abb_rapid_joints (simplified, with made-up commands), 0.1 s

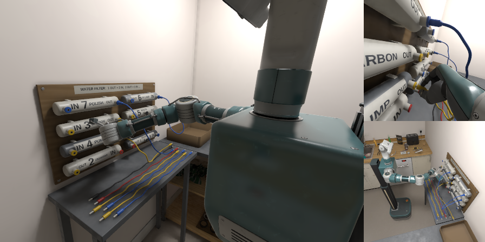R joints 90 15 -109 71 30 -101 141, 727 -142 187, 58 -32 -75, 17 -86 49, 0, tips 14 36 124, 17 57 125, 6 45 63, -11 43 56, -22 41 51. Torso joints 697. Base. Camera 10 314 505, 58 -77 -27, -79 -61 5
MoveAbsJ [90.4,15.0,-109.2,71.3,29.7,-101.5,141.0], v10, fine, tool0;
g_MoveTo 0.0;
Set_thumb [13.5,36.0,123.9];
Set_index [16.7,56.8,124.9];
Set_middle [6.4,45.1,62.5];
Set_ring [-10.5,42.8,55.7];
Set_little [-21.7,41.4,50.7];
Set_torso [696.5];
Set_base [0.0,0.0,0.0];

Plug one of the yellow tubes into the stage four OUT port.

MoveAbsJ [89.8,14.1,-109.2,68.8,29.5,-99.9,140.3], v100, fine, tool0;
Set_thumb [19.1,61.9,113.0];
Set_index [21.1,31.6,112.3];
Set_middle [6.3,45.2,62.5];
Set_ring [-10.7,43.0,55.3];
Set_little [-20.9,40.5,51.4];
Set_base [-0.2,0.0,0.0];
